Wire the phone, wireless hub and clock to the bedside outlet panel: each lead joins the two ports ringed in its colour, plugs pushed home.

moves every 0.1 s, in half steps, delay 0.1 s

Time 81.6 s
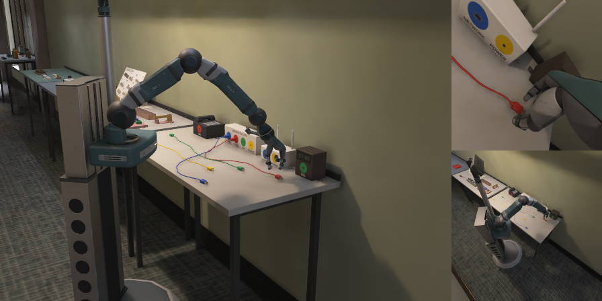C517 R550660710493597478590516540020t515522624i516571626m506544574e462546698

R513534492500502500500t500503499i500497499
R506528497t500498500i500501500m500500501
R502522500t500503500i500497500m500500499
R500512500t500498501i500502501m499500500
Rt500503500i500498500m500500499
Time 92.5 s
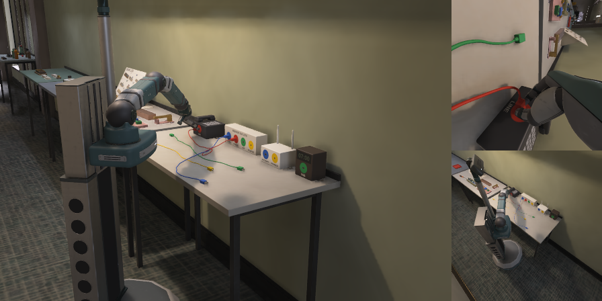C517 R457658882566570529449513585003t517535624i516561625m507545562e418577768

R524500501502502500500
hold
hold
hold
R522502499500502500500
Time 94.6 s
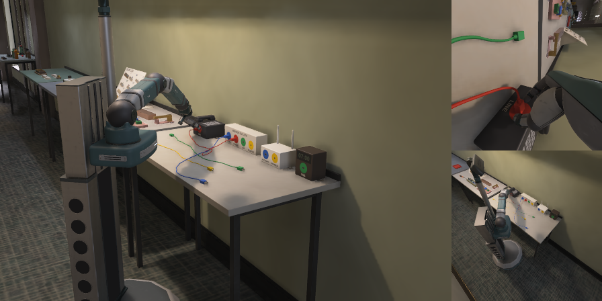C517 R458658884566570529449512585017t515524624i515569625m506544572e418578768

R491466489500498500500
R477446481498498502500m500500501
R464436472497502506500
R462440466494506513500
R465452462491512521500
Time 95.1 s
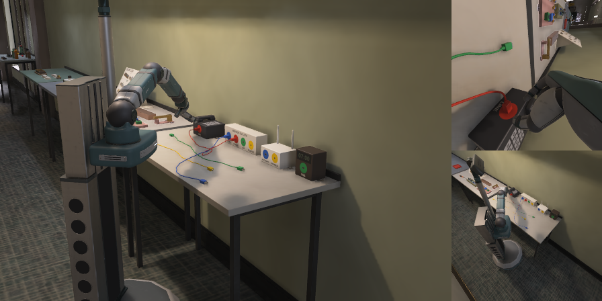C517 R452647879563572528449512585023t515520624i515573625m506543574e415566765

R469466462489518526500
R471474461489520526500
R471480461487522526500
R473486463487522524500
R473490463487522524500
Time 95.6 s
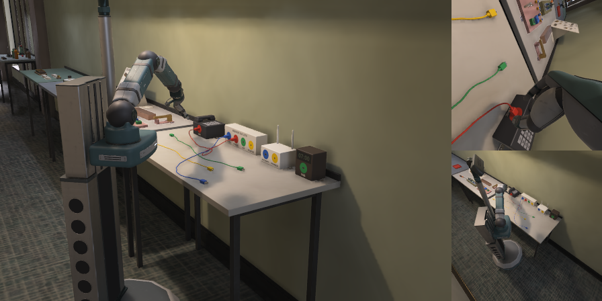C517 R443639868548587510462510592023t515520624i515573625m506543574e412553759

R473492463487522522500
R473494465488522520500
R476496467488522518500
R483498476492516513500
hold
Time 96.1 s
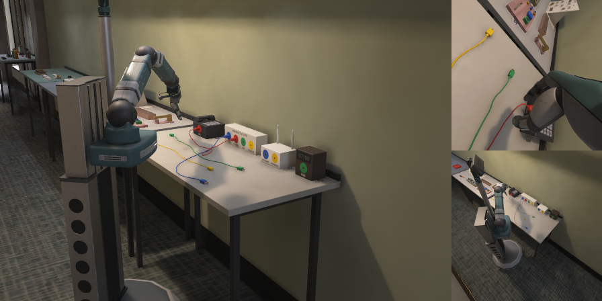C517 R435638857531595492479515597023t515520624i515573625m506543574e410547756

R498500498
hold
hold
B499500498
B498500493
B496500484
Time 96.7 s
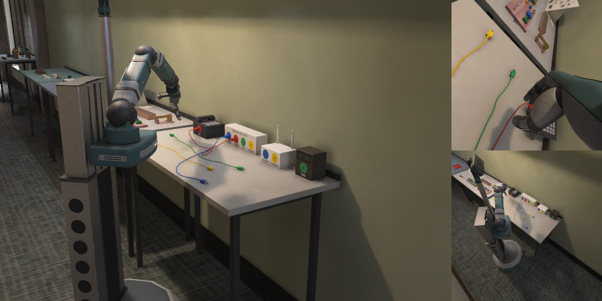C517 R435638857530595491480515597023t515520624i515573625m506543574e410547756

B493500475
B491500467
R500500500 B489500460
B487501452
R502500498 B485501445
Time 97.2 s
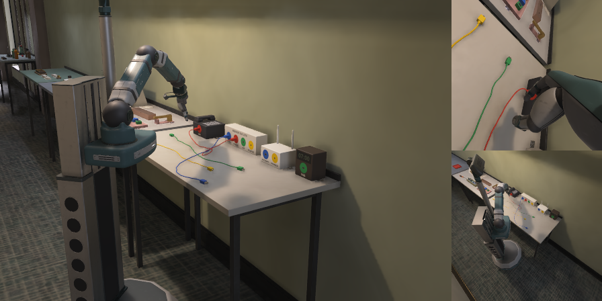C517 R447638851529595488490515598023t515520624i515573625m506543574e413547753

B483501440
B482501436
R500498500 B481501430
B479501426
B478502423
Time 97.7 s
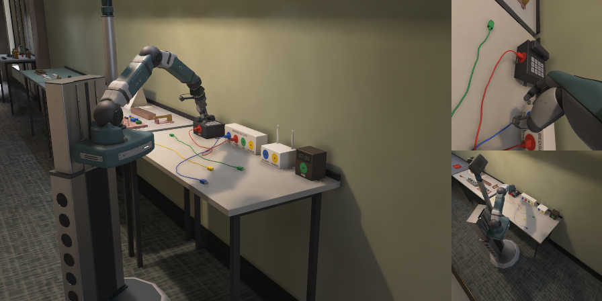C517 R474638833525595481514516598023t515520624i515573625m506543574e417547747

B478502420
R502500498 B478502420
B478502419
B478502420
B477502420
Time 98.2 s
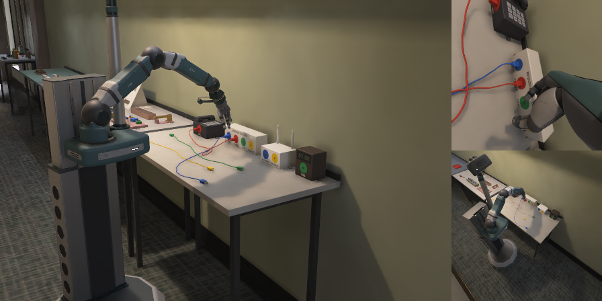C517 R502638802519595475543516589023t515520624i515573625m506543574e421547737

B478502422
B479502425
R500500500 B480502430
B481502434
B483501439
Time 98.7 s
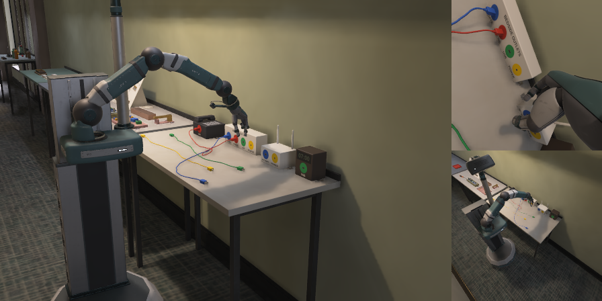C517 R518638765510595470567515573023t515520624i515573625m506543574e421547727

B485501445
B486501450
R498500500 B488501456
B490501464
R500498500 B493501472
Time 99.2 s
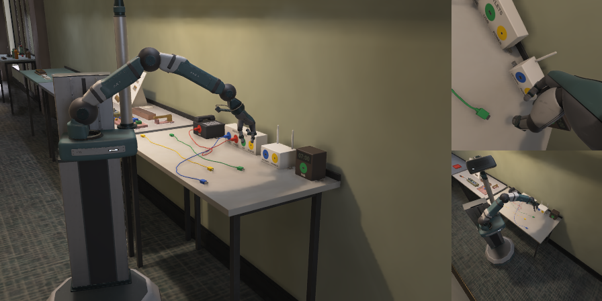C517 R522638738504595469580516558023t515520624i515573625m506543574e419547720

B495501480
R500500500 B497501488
R500500502
hold
hold
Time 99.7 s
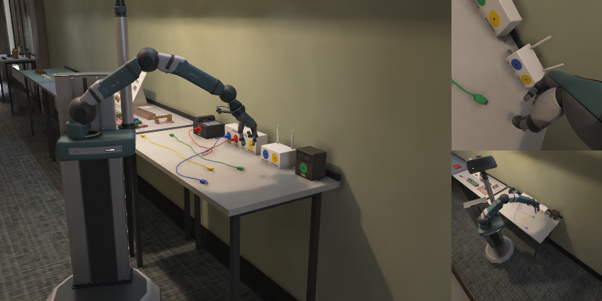C517 R522638730502595469584515552023t515520624i515573625m506543574e419547718

R489514505500498500500 B500500500
R478532515498494498500
R468546520498490498500
R463554523496488499500
R463556523498488498500
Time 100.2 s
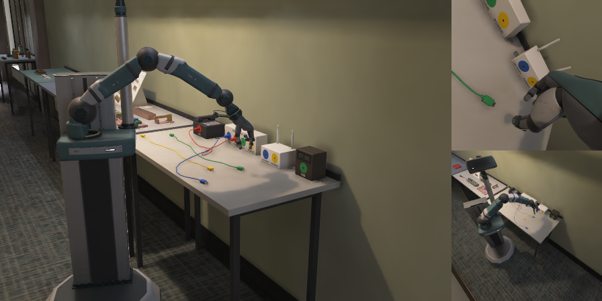C517 R518644733504595468582515555023t515520624i515573625m506543574e418546719

R465552525498490496500
R468544522498492498500
R474534515498492498500
R485520510
hold
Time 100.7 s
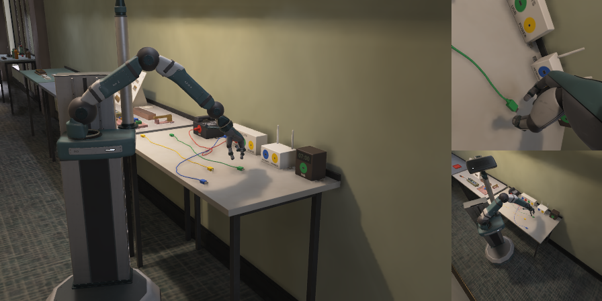C517 R509657738509593466577515562023t515520624i515573625m506543574e418546722

hold
hold
R514514496t500501500i500499500
R525530493t500505500i500495500m500500498
R523536493t500501500i500499500m500500501
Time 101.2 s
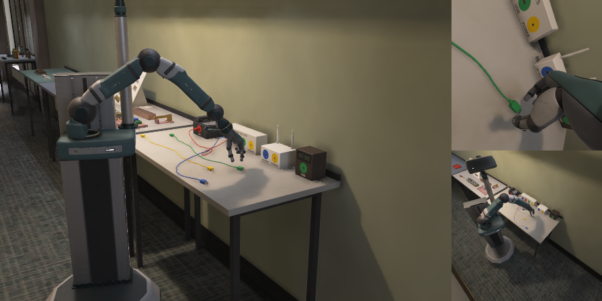C517 R511660738509593465576516563022t515521624i515573625m506543574e419548723

R514532496500500500500t500504499i500495499m500500499
R504526500t500502500i500498500m500500501
R502522500i500496500
R500514500t500503500i501496500m500500497
Rt500500501i500500501m500500501
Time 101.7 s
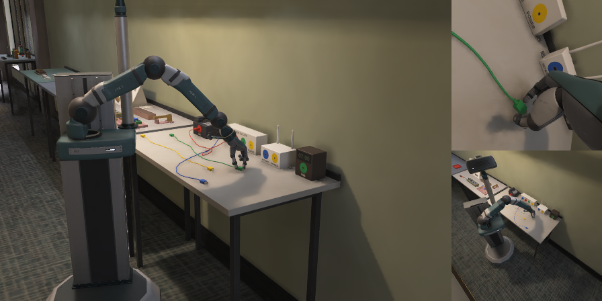C517 R514668737509593465576516562016t516525624i515568625m506543574e423555723

Rt500502500i500498500m500501500
Rt500503500i500496500m500500502
Rt500504500i500495500
Rt499504500m500500501
Rt499503500i500495500
Rt500504500i501495500
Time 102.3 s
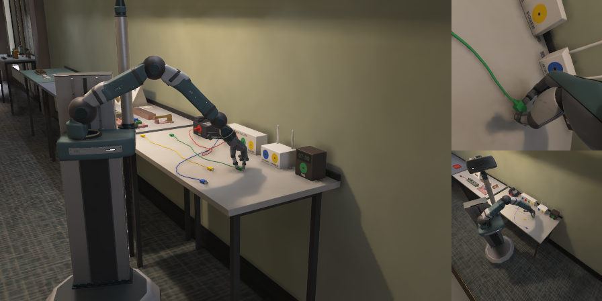C517 R514668738510593465577515563009t515529624i515563625m506543574e423555723

Ri501495500
Rt500502500i500497499
Rt501504499i501495498m500500497
R498504498500498500500
R498502502493488495500t500506498i501493498m500500497
R499502504489478489500m500500497
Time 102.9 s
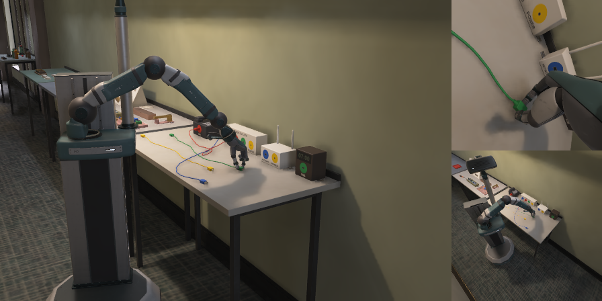C517 R514668738510593465576515563006t515531624i516561625m506544572e423555723

R499504506484472486500i501494499m500500497
R499504508484472484500m500500497
R499504508484472482500
R499504506483474480500t501507499m500500497
R497504504483476478500
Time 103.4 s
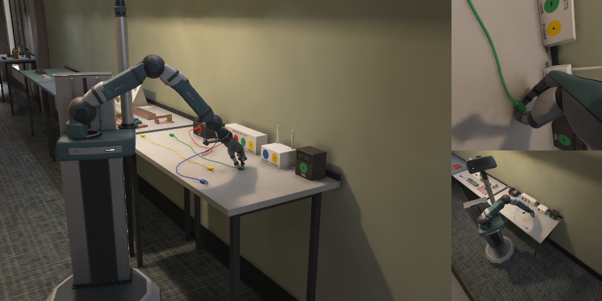C517 R514668739532585458562515577007t515530624i516559625m507544568e422554724

R497506504483476476500
R497506506485478474500
R497506506485480474500
R494506503484480472500
R494508503484482472500
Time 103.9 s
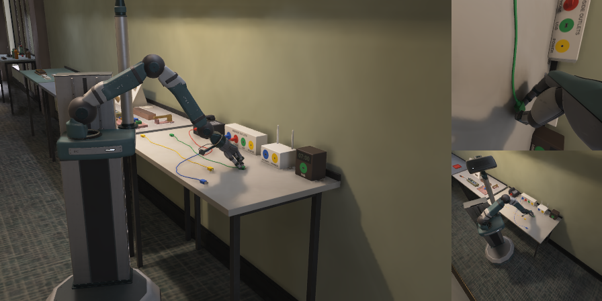C517 R515668740559568456547515587007t514530625i516559626m507544566e422554726

R496508502487486473500
R498506500489490477500
R498504500492494485500
hold
hold
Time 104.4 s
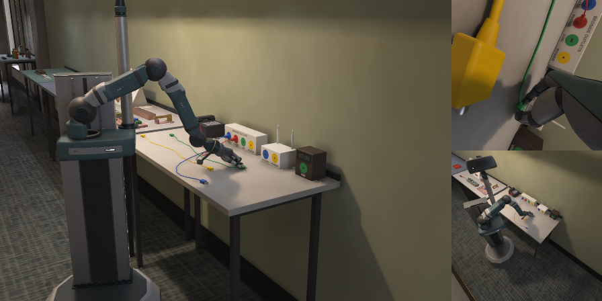C517 R515668741577548458540515590007t514529625i516559626m507544566e424558727

Rt503508498i500496499
Rt503510497i500495498
Rt503516496i501490497
R500500498t504520494i503485495m500501499
R500484500m500501498
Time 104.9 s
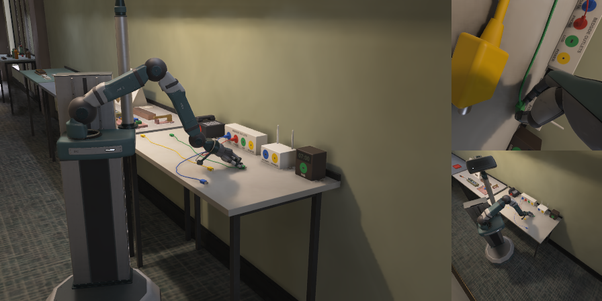C517 R515668741577548458540516590006t515530624i516559625m507544566e424558727

R502462502i503484494m500501498
R502436502500500500500t502515495i501485494m500500498
R502420504t501509497i500490496
R505422507t501508498i501492498
R507432511500498500500i501492498
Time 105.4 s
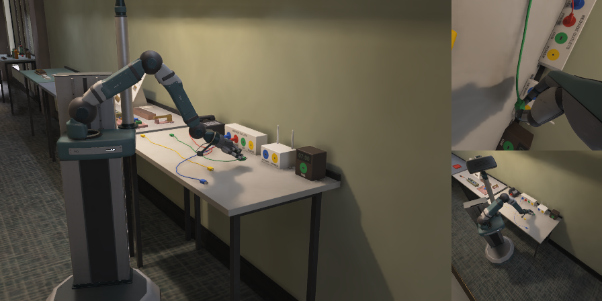C517 R515656742577548458540516590005t516532624i515560626m507545563e419549726

R505460507
hold
R500498500
hold
hold
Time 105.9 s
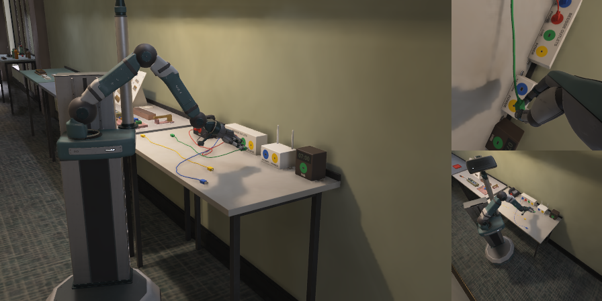C517 R516647743577548458539516591006t516532624i515561626m507545563e415543726

B507500500
B520500500
B534500500
B545500499
Rt500507498i502491497 B553500499
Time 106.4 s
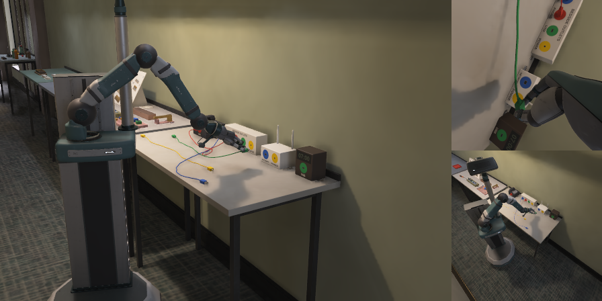C517 R518647733577548459539516591006t516532624i515561626m507545563e416543718

B558500499
B560500500
B559500500
B554500500
B546500500
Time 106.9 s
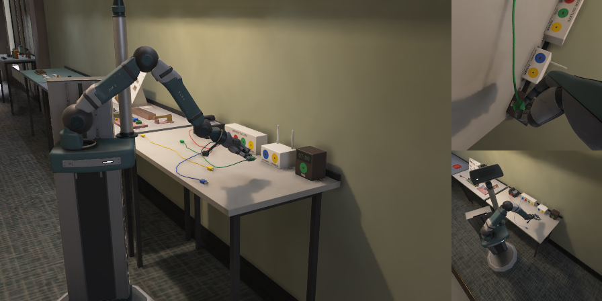C517 R523647702577548459539516591006t516531624i516560626m507545563e421543687

B535500501
B523500501
hold
B504500502
B506500507
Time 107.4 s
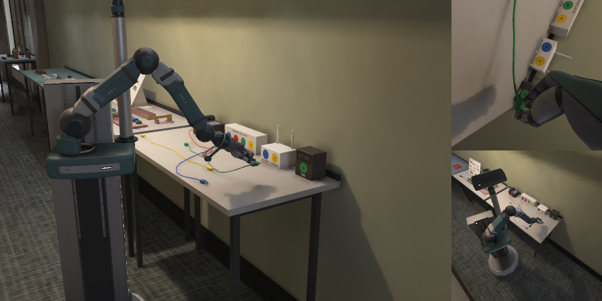C517 R525647688577548459539516591006t516531624i516560626m507545563e423543671

B513500512
B519500516
B524500520
R500500500 B529501525
B534501529
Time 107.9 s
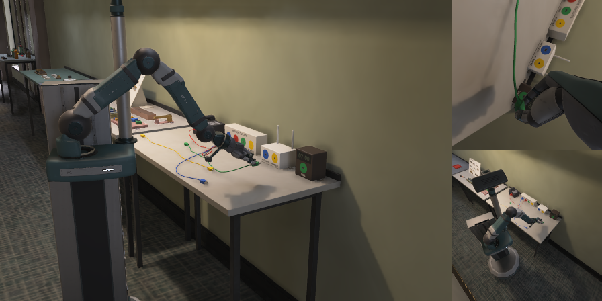C517 R525647689580548463534516593006t516531624i516560626m507545563e425543666

R500500500 B539501531
B543501534
B547502539
R498500502 B552502543
B555502545
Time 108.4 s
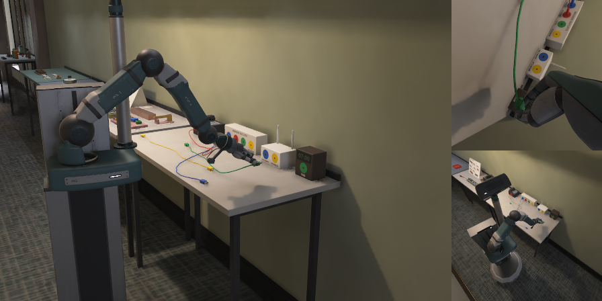C517 R526647689584548474520516597006t516531624i516560626m507545563e430543653

B558502548
B561503551
B565503554
B567503555
B569504557
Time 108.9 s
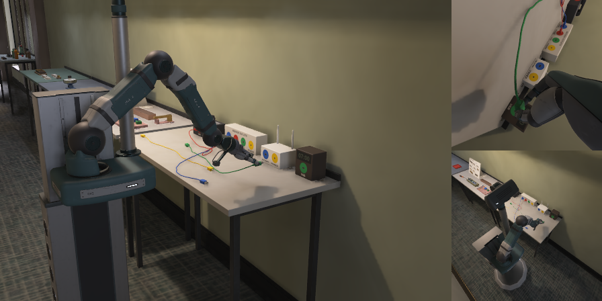C517 R528647689587548491501516599006t516531624i516560626m507545563e440543636

B570504559
B572504558
R500500500 B573504558
B573504560
B573504560
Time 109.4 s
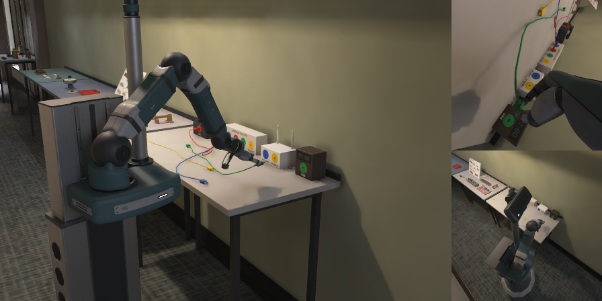C517 R530647689587548511479516597006t516531624i516560626m507545563e456543617

B573505560
B572505560
B570504556
B569504554
B568504555
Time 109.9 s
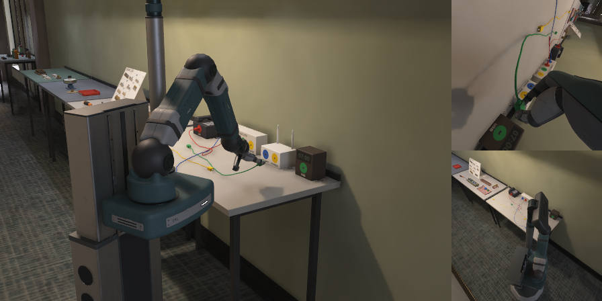C517 R531647690582548531457516589006t516531624i516560626m507545563e476543603

B565504553
B562504550
B559503547
B556503544
B552503542
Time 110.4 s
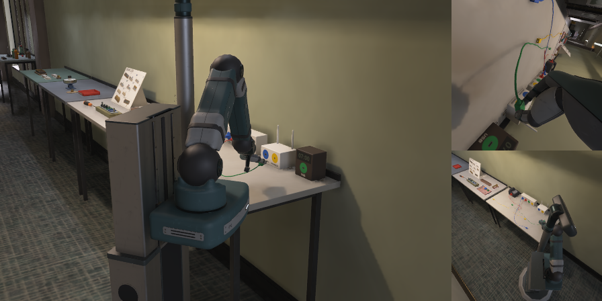C517 R533647691574548547440516579006t516531624i516560626m507545563e496543595

R500500500 B548502538
B544502533
B540502531
B535502527
B530501521
